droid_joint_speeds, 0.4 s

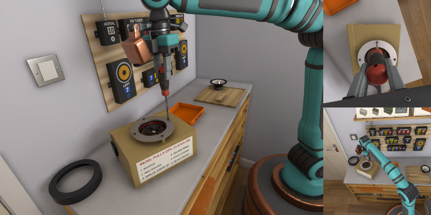R joints -32 7 72 -1 100 -38, 620 342 1140, 0 -1 -100, -93 36 -1, 30. Camera 377 824 1301, 43 -78 -46, -90 -43 -10

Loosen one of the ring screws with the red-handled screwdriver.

[0.00, -0.01, 0.01, 0.01, -0.01, -2.06, 0.81]
